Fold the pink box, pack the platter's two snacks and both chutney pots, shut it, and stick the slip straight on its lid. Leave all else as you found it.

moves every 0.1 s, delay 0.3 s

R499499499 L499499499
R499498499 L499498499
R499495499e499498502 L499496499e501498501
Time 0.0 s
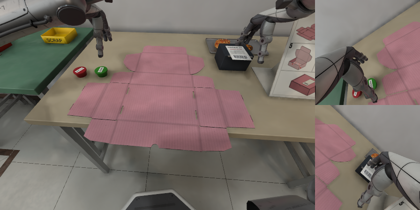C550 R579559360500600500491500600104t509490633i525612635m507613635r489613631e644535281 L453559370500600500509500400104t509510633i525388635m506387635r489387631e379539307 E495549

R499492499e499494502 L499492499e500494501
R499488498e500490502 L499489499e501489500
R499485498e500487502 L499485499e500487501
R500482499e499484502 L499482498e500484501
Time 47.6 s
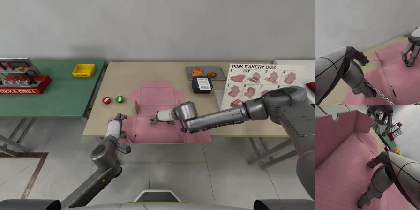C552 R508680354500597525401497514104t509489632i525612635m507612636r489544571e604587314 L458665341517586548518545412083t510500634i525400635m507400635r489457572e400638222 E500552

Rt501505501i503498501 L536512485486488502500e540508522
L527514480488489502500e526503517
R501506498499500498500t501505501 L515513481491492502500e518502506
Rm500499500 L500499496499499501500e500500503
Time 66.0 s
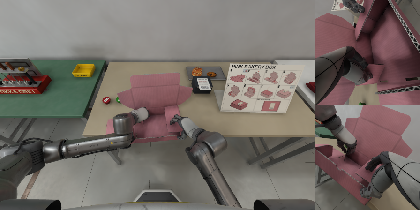C552 R524660331473594521467470590062t513515634i525592636m507595634r489544566e576645219 L474669358472582550414502449000t517456633i524443635m509445634r489453560e388617284 E500552

R497496499494500482500t499494500i500501500m500499500r500499504e497501536 Lt496468484i496511495m496513492
R497496500494500482500t500498500m499497500e504499541 Lt496468484i497512495
R500497501496496485500t500498500i500502500m499500500r500500501e508496536 Lt496468484
R503498503497489491500i500501500 Lt497468484i497513494
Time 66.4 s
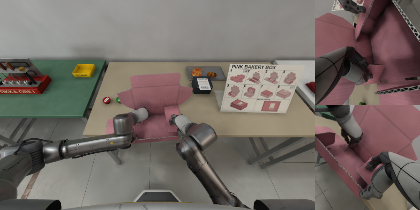C552 R524659330500599513462488592068t512510634i525593636m507596635r489544570e575646232 L474669358472582550414502449000t517457633i526442635m509445634r489453560e388618284 E500552

R505500505498484496500m500501500 Lt497468484
R506500506499482500500t500501500i500501500m501500500 Lt497468485m496514492
R507500506499481502500i500499500 Lt498468485
R507500507499481502500i501500500 Lt498468485
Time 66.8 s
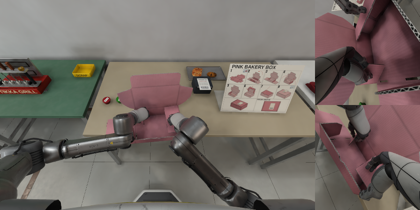C552 R525657331517598509451501587070t512508634i525594636m506594635r489543572e579645245 L474669358472582550414502449000t517456633i525442635m509445634r489453560e389618283 E500552

R506501507499481502500t500502500i500499500m500499500 Lt498469484i497514494
R506500508500481502500t500507500i500497500m500497500r500500498 Lt498468484m499513492
R505500508500481502500t501511500i499495500m500494500r500500497 Lt498468484i498515494
R505501508499481503500t500499500i500499500m500499500r500500501 Lt498469484
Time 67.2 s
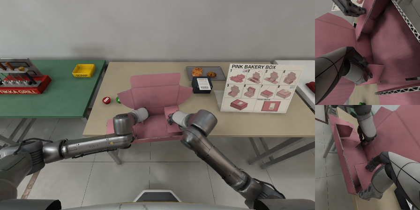C552 R527658334514598512429501570070t512508634i526594635m507594635r489543572e591641251 L474669358472582550414502449000t518456633i525442635m506444634r489453560e388618283 E500552

R505501508499482504500t499498500i500499500m500499500r500500501 Lt498469485
R504501508500482505500i500497500r500500502 Lt499469484i496514494m500512493
R503502508501482507500t500499500 Lt499468484i496513494
R503503508501483509500i499498500 Lt499468484
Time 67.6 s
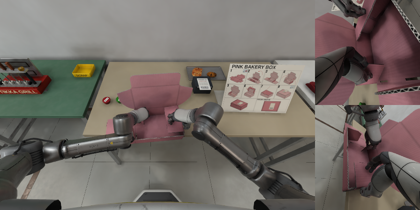C552 R529658338507599515412499547061t513514634i526593635m507590635r489543571e603634258 L474669358472582550414502449000t518456633i527442635m505445634r489453560e388618283 E500552

R503504508501484510500t500501500i500499500e515485511 Lt499469484i496514494m504510494
R502504508501484510500t500505500i500497500m500497500r500500499e511486512 Lt499469484
R501503508501483510500t501512499i500494500m500494499r500500497e509486516 Lt499469484m503511494
R501503508501483510500t501521497i499490499m499490498e505488518 Lt499469485i496516494m500513493
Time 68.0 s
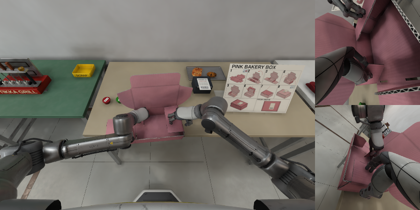C552 R529659341493598516403489523063t512512634i526591635m507590635r489543572e612626264 L474669358472582550414502449000t518456633i527442635m502445634r489453560e388618283 E500552

R501502507500488508500t500497500i500497500m499500500r500500501 Lt499469485i496516493
R501500503500495504500i500499500m500503501 Lt499469485
Rt498488501 Lt500469484m502512493
Rt499495500 Lt500468484
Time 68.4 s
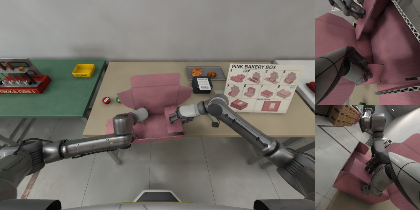C552 R529660344478596514403477501048t514522633i526588635m507584634r489543569e616620270 L474669358472582550414502449000t518455633i526441636m504444634r489453560e388618283 E500552

Rt500499500i500501500m500501500 Lt500468484
Rt500502500i500500501m500499500 Lt500468484
R498501503500499499500i500499500m500499500 Lt500468484
R496502508500497497500t501509500i500496500m500496500r500500499 Lt500468484
R495506509501496492500t501517498i499491499m500492499r500500497 Lt500468485i495516493
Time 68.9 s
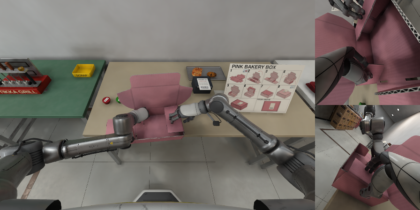C552 R529660345474596513404474496058t512513634i526587635m507587635r489543571e616620271 L474669358472582550414502449000t518456633i526442635m502445634r489453560e388618283 E500552

R495511507501497487500t502528494i499485498m500486497 Lt500468484
R496513505502498485500t502526494i498484498m500487497r500500497 Lt500468484
R497515502503499484500t501523494i499486498m499490497r500500497 Lt500469484i498518492
R499518501503500483500t502529492i498484498m499488497r500500497 Lt500469484
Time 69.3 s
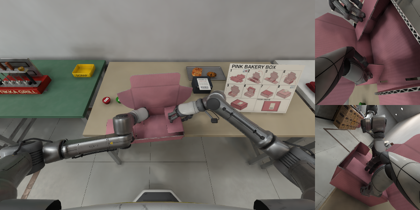C552 R528662347478597512402479492048t514520634i526586635m507584635r489543570e614619276 L474669358472582550414502449000t518456633i526442635m502445634r489453560e388618283 E500552

R501522502503500483500t502530491i498484498r500500497 Lt500468484
R504526503503500483500t503532490m500490497r500501497 Lt500467484i493514493
R507530503504500482500t503534490i499485499m500491498r500501497 Lt500466484
R509531504504500483500t503535490r500501497 Lt501467484
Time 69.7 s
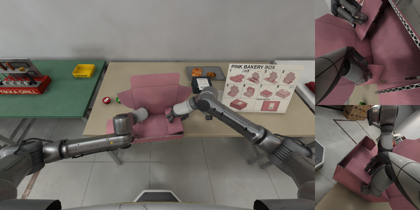C552 R527663350497599515400499490043t514521634i525582634m506578633r489544566e611617284 L473670359472581551414502449000t517457634i529443635m502446634r489453560e388618285 E500552

R501502503499500500500t503536489i499486501 L501502503500500500500t500467483i496516492m504513492
R502502503499500502500t503537490r500501498 Lt500468484i497517492m504514492
Rt504539488i499482498m500492499 Lt500468484i496518492
Rt504538488i498480497m500490499r500501499 Lt500468484i495519491m503512493
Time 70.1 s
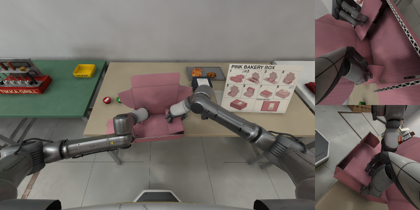C552 R527663350508598518401510490045t513517635i525580631m506575631r489545563e610617288 L474670359472582551414502449000t518456634i525442635m502445634r489453560e389618286 E500552

Rt504538488r500501499 Lt500468484i495520491
Rt504538488m500490498 Lt500469484
Rt504538488 L501502499499500500500t500469484i495519491m499511493
Rt504537489i499482496m500493498 Lt501467484i492516493m498509495
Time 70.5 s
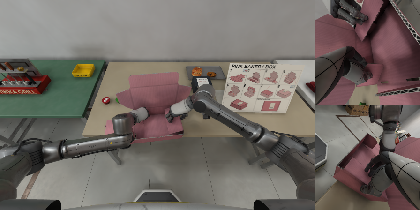C552 R526662349503599516401504490039t514521634i525581635m506572632r489546561e610616285 L473669358472581551414502449000t518455633i522441635m504445634r489453560e388618283 E500552

Rt504535489i499483496 Lt502466483
Rt503534491i499484497m500494499 Lt502465484
Rt503533491m500495499 Lt502466483i495517491m499510494
Rt503533491 Lt502467484i496518491
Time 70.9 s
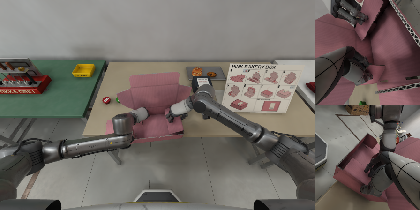C552 R527662349503599516401505491039t514520635i525579635m506570632r489546560e610616285 L473669358471581550414502448000t517459634i529445635m508446633r489453560e388618283 E500552

Rt503532491 Lt502467484i496519491m499511493
R502504499500501499500t503530492i499485497m500496499r500500501 Lt502468484
R505503498499505506500t502521496i500491499m500500501r500499504 Lt503468484
R507501497498508512500t501508499i500496500m501505502r500499507 Lt503466483m502511494
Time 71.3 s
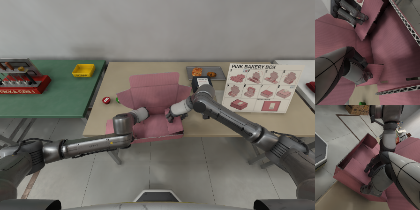C552 R526662349503599516401505491039t513520635i525579635m506570632r489546560e610616285 L473669358471581550414502449000t517456633i524442635m507445634r489453560e388618283 E500552

R508500496498508514500t500502500i500500501m501507503r500498509 Lt503466483
R507499496498508515500i500501500r500498507 Lt504466483
R506497496497509516500i500501500m500504502r500499505 Lt504466483i491517491m503512493
R506497495498510516500t500501500 Lt504465483
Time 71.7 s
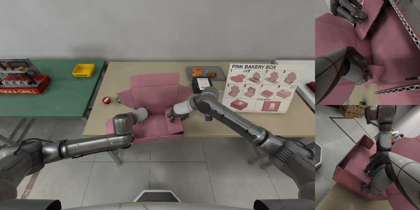C552 R528662348493599514400494497036t514523634i525577635m506573634r489545564e613618279 L473669358471581550414502448000t517458634i529444635m502446633r489453560e388618283 E500552

R506498494499512514500i500499500r500500501 Lt504465483i491518491m502511494
R505499493501515511500t500502500 Lt505465483m498508496
R504499492503517507500t500503499m500498499 Lt505465483
R504500492503518505500m500497499 Lt505465483i494517491m497509495
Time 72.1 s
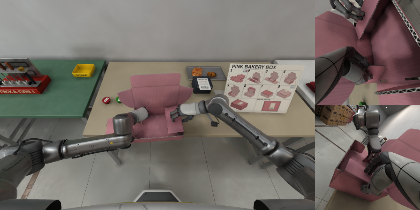C552 R530661347472595513405471510040t514523634i525578635m507579636r489544571e616621268 L473669358471581550414502448000t517458634i530445634m508446633r489453560e388617283 E500552

R503500492503519504500m500497499e481523456 Lt506466483m498511494
R502500492504519504500m500497499e473525454
R502500492504519504500t500502500i500498500e466525454
R502500492504519504500t500507499i500496499m500496499r500500498
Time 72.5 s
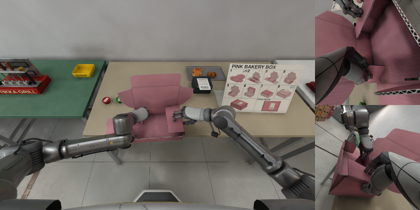C552 R531660345465591523414459531038t514524634i525578636m507579636r489544572e615627253 L473669358471581550414502449000t517457634i526443635m507445634r489453560e388617283 E500552

R502500492504519504500t501513498i499493499m500495499r500500497 Li494519491
R502500493504519503500t500510498i499495499r500500497
R501500493503520503500t500504500i500497500m500498500r500500497 Lt507466482
R501500493501520502500t499500500i500499500r500500499 L499502499i497518491m499512493
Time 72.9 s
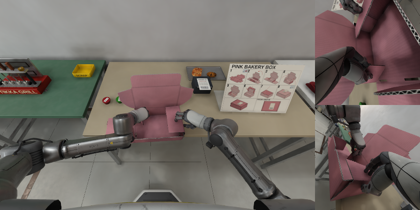C552 R532660342468587537428452550035t514526634i526577635m507576635r489544571e602638234 L474669358472582550414502449000t517457634i527443635m507444634r489453560e388618283 E500552

R501500493499520501500t500497500i500501500m500501500r500500501e445507472
R502501493496519500500i500502500r500500502e455503480
R503503493493516500500t500497500i500502500m500502500e463502489 Lt508465482i491518490m497510495
R503504495492511501500i500501500e474502496
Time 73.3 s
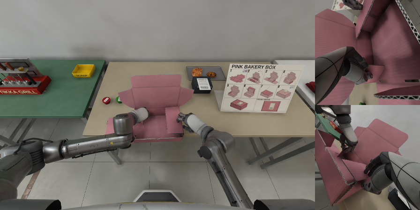C552 R533660340476584548447447566026t515531633i525574635m507573635r489544568e579644217 L474669358472582550414502449000t517457634i525443635m507444634r489453560e388618283 E500552

R502504497495506500500e487501499 Lt509464482
Rt500499500 Lt510465482i493517491m497511494
Lt510465482
Ri499497499m499495499 Lt510465482
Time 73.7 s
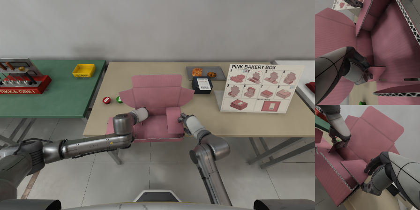C552 R535660338485588545463453580034t515528633i526578635m507579635r489544569e565645213 L474669358472581551414502449000t517458634i528445634m509445634r489453560e389618284 E500552

Lt510465482m498512494
Rm499494499e509500501 Lt511465482
Rm499494499e530498505 Lt511465481i495517491m499512493
Ri500496499m499493499e547496510 Lt511464481m501513493
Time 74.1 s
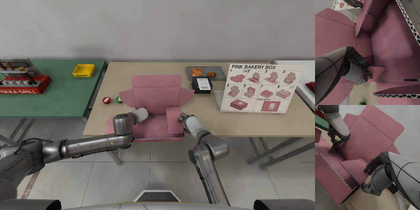C552 R535661338487588545464453581036t515527633i525578635m507579635r489544569e564645212 L474669358472582551414502449000t517457634i526445634m507444634r489453560e388618284 E500552

Ri500496500e552493514 Lt511464481
Rm500492499e551491517 Lt511465481i497517492
Re549488520 Lt511465482m496512494
Rm500492499e548486523 Lt512465482i498516493
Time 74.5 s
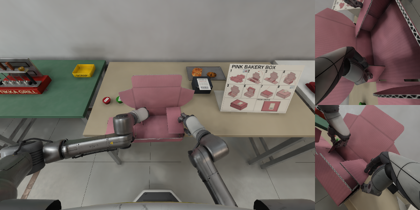C552 R535660338487588545464453581035t515527633i525578635m507579635r489544569e575645214 L474670358472582550414502449000t517457634i524444635m508444634r489453560e388618284 E500552

Rt500501500e546483526 Lt512465481i501514494m498513493
Re545480529 Lt511466482i502514494m500514492
Rm500491498e542478531 Lt511466482i501516493
Rt500502500i500497499e529483524 Lt511466482i498517492
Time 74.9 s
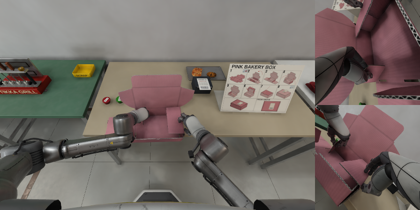C552 R534660338487588545465453581035t515526633i525577635m507578635r489544569e596640222 L474670358472582550414502449000t518456633i520443635m505444634r489453560e388618284 E500552

R501505498 Lt511466482
Lt512466482
Rm499491498 Lt512466482i503515494
Rm499490498 Lt511466482i504514494
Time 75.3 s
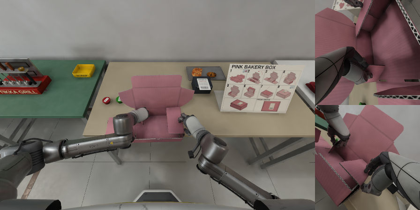C552 R534660338487588546465453581034t515526634i525576635m507578635r489544569e611632233 L474670358472582550414502449000t518456633i521442635m506443634r489453560e388618283 E500552

R500504498498501500500t500500501i500499500m499494499r500500502 Lt511467482i502515493
R500502498500503502500t500503500i500500501m500497500 Lt511467482i497518491
R499500499502505503500t501509498i500497500m500495499r500500499 Lt511466482
R498500499503507502500t501517496i499493499m500492498r500500497 Lt511466482m499515492
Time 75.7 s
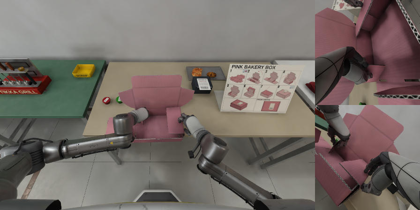C552 R535660338487588545465453581034t515527634i525576635m507578635r489544569e612632233 L474670358472582551414502449000t518455633i524442635m506443634r489453560e388618283 E500552

R498500499502508500500t501513497i499494499 Lt512466482
R498501499500505500500t500507499i499496500m500498500r500500497 Lt512466482
R499503499498502500500t499501500i500499500m500502501r500500497 Lt512466482m496516491
R500504499497501500500t499499500m500503501r500500497 Lt512466482i497517492
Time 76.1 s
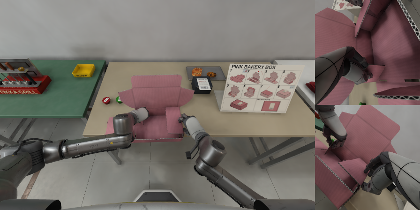C552 R534660338488586549472449582025t516532633i526575635m507572634r489544569e606635228 L473670358472581551414502449000t518456633i524443635m508443634r489453560e388618283 E500552

R500505500497501499500t499498501i500500499m500503501 Lt512466481
R500505499495500498500t499495501i500501500m500503501r500500501 Lt513466482
R500505498492498498500t499494501r500500504 Lt513466482i495518492
R500504498491498497500t498490501i500503501m500505501r500500506 Lt513466481m496516490
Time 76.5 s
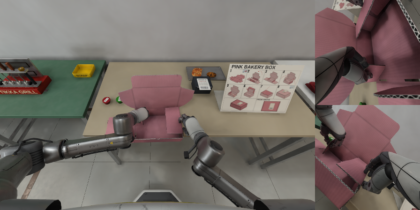C552 R534661338490587548475451583023t516534633i526574635m507572634r489544565e604637228 L473670358472581551414502449000t518456634i526443635m509444634r489453560e388618284 E500552

R500504498492498497500t498490500i501505501m500507500e513493521 Lt514466481i496517492
R500505498494498498500i501505501 Lt514466481i499516492
Lt514466481
Lt514465481i494517492
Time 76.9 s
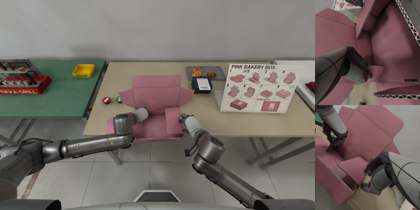C552 R534660337491591540472459587035t514526634i525578635m507577636r489544570e607635233 L474670358472581551414502449000t518456633i522443635m508444634r489453560e388618284 E500552

Lt514466481i497517492
Rt500498500i501503500m500502500 Lt514466481
R499505499497502499500t500497500i501504500 Lt515466481m497517490
R499505498496503499500t500498500 Lt515465481i494517492
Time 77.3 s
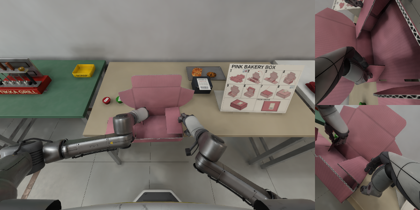C552 R534660337491592538470461587045t514520634i525582635m507581635r489544571e610633236 L474670358472581551414502449000t518456633i523443635m508443634r489453560e388618284 E500552

R500504497496503499500t499496500i501506500m500504500 Lt515465481
R500504496497502499500t500498500i500503500m500503500 Lt515465481i493518491m498516491
R500504496497502498500t499495500i500506500m500505500 Lt515465481
R500503497496503498500t500498500i500502501m500502500 Lt515465481i495517492
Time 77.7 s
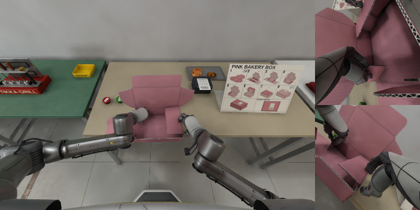C552 R534661336492593536472463589050t513518634i526586635m507583635r489544571e609634237 L473669358472581551414502449000t517456634i528444635m507444634r489453560e388618284 E500552

R500503497496503499500t499495500i500504501m500504500 Lt515465481i500515493
R500503497496503499500t500498500i500501501m500502500 Lt515465481
R500504496496503499500t499495500i499504500m500505500 Lt515466481i499516493
R500504497496503499500t500498500i499502500m500502500 Lt515466481i497517492
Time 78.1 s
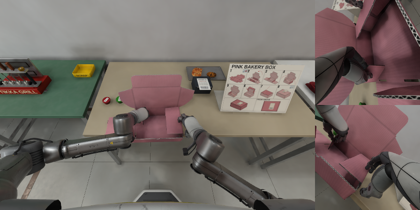C552 R534661335495594533475467591059t513514634i526591635m507588635r489544571e608635237 L474670358472582550414502449000t518456633i521443635m507443634r489453560e388618284 E500552

R500503497496503499500t499495500i499504500m500505500 Lt515466481m498517490
R500503497496503499500t500498500i499501500m500502500 Lt515466481
R500503496496503499500t499495500i499503500m500506500 Lt515466481i501516493
R499503496496503499500t500498500i499500500m500504500 Lt515466481
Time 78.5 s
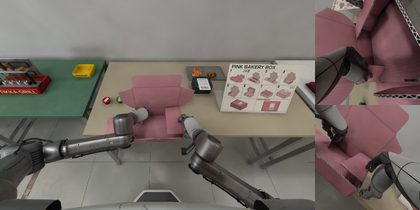C552 R534661333496595531478469593067t512510634i526596635m507592635r489544571e606636237 L474670358472582550414502449000t518456633i523442635m507443634r489453560e388618284 E500552

R499503496496504499500t499495500i499502501m500507500 Lt515466481
R499502496497504499500t500497500i500500501m500505500 Lt515466481i497517492
R498503496497506499500t499494500i500502501m501508500 Lt515466481
R497503497498508499500t499497500i500499500 Lt515466481
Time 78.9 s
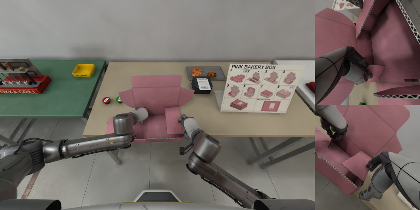C552 R534661332498596527482473595077t511506634i525601635m506597635r489544571e604637237 L474670358472582551414502449000t518456633i525442635m507443634r489453560e388618284 E500552

R494504497499513499500t499494500i500502500m501508500 Lt515466481i499516493
R492504497501516499500t500497500i499501500m500505500e466514494 Lt515466481
R494504499502513499500m500503500 Lt515466482
R496504502502508499500t500501500i500497500m500499500 Lt515466481i496517492
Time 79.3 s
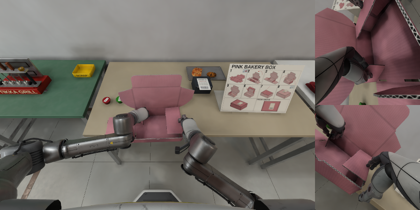C552 R533661331502597526492474596088t510501634i526604635m507605635r489544571e598639236 L474670358472582551414502449000t518455633i523442635m507443634r489453560e388618284 E500552

R499504503502504500500t501503500i501496500m500496500 Lt515466481
R500504503502502500500t501504500i501495500m500495500 Lt515466481
R501503503502501500500i501495500m500495500 Lt515466481
R501503503501501500500t501504500i500494500m500495500 Lt515466481
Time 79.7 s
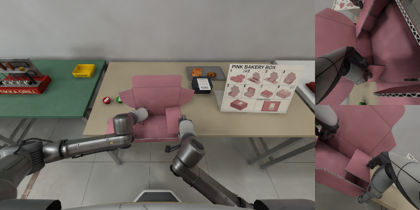C552 R531662331507595529507470595091t510499634i525604635m507608635r489544571e588644233 L474669358472581551414502449000t518456633i526443635m507443634r489453560e388618284 E500552

R501503503501501500500t500499500m500495500 Lt515466481
R500503503501501500500m500495500 Lt515466481
Rt500501500m500499500 Lt515466481
Rt501517501i500492501m500494500r500500499 Lt515466481
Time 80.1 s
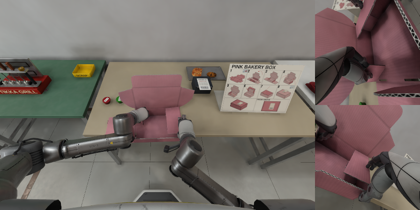C552 R531662332507594533509466594082t511502634i525599635m507601635r489544571e587644233 L474669358472581551414502449000t518456633i526443635m507443634r489453560e388618284 E500552

R501503500t502531499i500485501m500488499r500500497 Lt515466481
Rt502539496i499480500m500483498 Lt515466481i495517492m498518489
Rt501526496i499483499m500488498r500500497 Lt515466481
Rt501520497i498481499m500491499r500500497 Lt515466481
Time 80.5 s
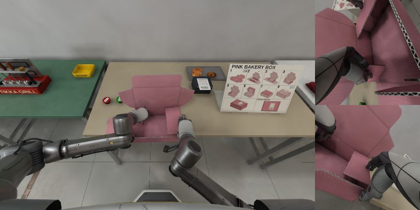C552 R531662333508593535509464593080t511502634i525597635m506599635r489544571e586644233 L474669358472581551414502449000t518456633i526443635m507443634r489453560e388618284 E500552

Rt500511498i498485499m501497500r500500497 Lt515466481i499517492
Rt500506499i498488500m501500501r500500497 Lt515466482i499516493
Rt500503500i499490500m501502501r500501497 Lt515466481i497517492
Rt499501500i499491500m501503501r500501497 Lt515466482i494517492
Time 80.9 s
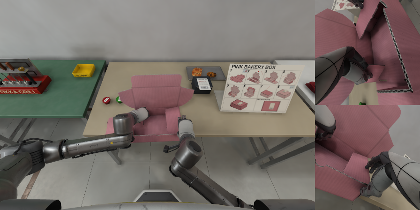C552 R531662333508593536509464593059t513516634i527594635m506587634r489544566e586644233 L474670358472582551414502449000t518455633i523442635m507443634r489453560e388618284 E500552

Rt499501500m501504501 Lt515466481i498517492
Ri499490500m501501500r500501500 Lt515466481
Rm501501500r500500502 Lt515466482i494517492
Rt500501500i499491500r500500503 Lt515465481i492517492
